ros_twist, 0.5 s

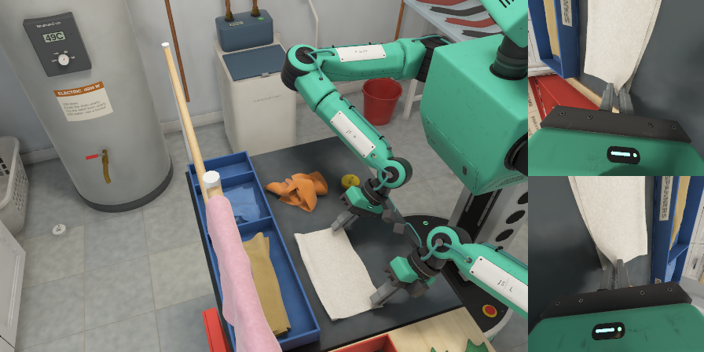R 484 66 27, 64 -2 -77, 77 1 64, 6. L 481 286 28, 64 -1 -77, -77 0 -64, 11. Base. Camera 828 675 923, -17 -68 -71, -96 29 -5

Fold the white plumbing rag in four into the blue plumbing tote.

right_twist: {linear: {x: -0.041, y: -0.001, z: 0.018}, angular: {x: 0.00, y: 0.32, z: 0.00}}
right_gripper: {position: 0.014}
left_twist: {linear: {x: -0.043, y: -0.001, z: 0.019}, angular: {x: 0.00, y: 0.32, z: 0.00}}
left_gripper: {position: 0.014}
cmd_vel: {linear: {x: 0.000, y: 0.000}, angular: {z: 0.000}}
